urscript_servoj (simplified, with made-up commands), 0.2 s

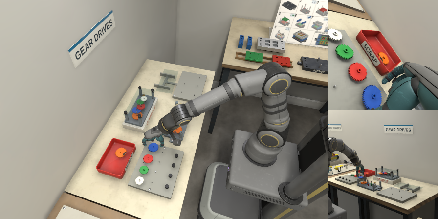R joints 15 14 39 108 -29 26 29, 509 169 46, 0 0 -100, 97 25 0, 37, tips 13 5 105, 13 74 106, 5 36 62. Torso joints 386. Base. Camera 317 586 791, 21 -62 -75, -95 -31 -1
servoj([0.2560, 0.2486, 0.6799, 1.8841, -0.5109, 0.4593, 0.4990])
rq_move(137)
set_thumb([0.013, 0.005, 0.105])
set_index([0.013, 0.074, 0.106])
set_middle([0.005, 0.036, 0.062])
set_torso([0.386])
set_base([0.000, 0.000, 0.0000])

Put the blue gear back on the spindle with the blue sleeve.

servoj([0.2540, 0.2531, 0.6762, 1.8891, -0.5163, 0.4491, 0.4992])
rq_move(136)
set_base([0.000, 0.000, 0.0002])
